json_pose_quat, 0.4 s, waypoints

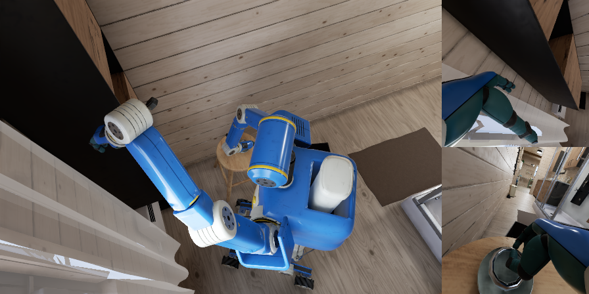R 280 -487 476, 4 -46 -89, -95 -30 11, 0, tips 18 35 106, 19 54 108, 6 45 63. L 488 143 1488, 0 0 -100, -100 0 0, 96, tips 15 12 123, 21 -106 124, 4 -106 125. Base. Camera 87 410 2152, 19 -44 -88, -96 -26 -8
{"right": {"position": [0.280, -0.487, 0.476], "rotation": [0.180, 0.791, -0.564, 0.154], "gripper": 0.000, "thumb": [0.018, 0.035, 0.106], "index": [0.019, 0.054, 0.108], "middle": [0.006, 0.045, 0.063]}, "left": {"position": [0.488, 0.143, 1.488], "rotation": [0.001, 0.707, -0.707, -0.001], "gripper": 0.096, "thumb": [0.015, 0.012, 0.123], "index": [0.021, -0.106, 0.124], "middle": [0.004, -0.106, 0.125]}, "base": [0.000, 0.000, 0.000]}

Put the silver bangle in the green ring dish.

{"right": {"position": [0.280, -0.487, 0.471], "rotation": [0.180, 0.791, -0.564, 0.155], "thumb": [0.018, 0.039, 0.104], "index": [0.020, 0.050, 0.106]}, "left": {"position": [0.488, 0.142, 1.488], "rotation": [0.001, 0.707, -0.707, 0.000]}}
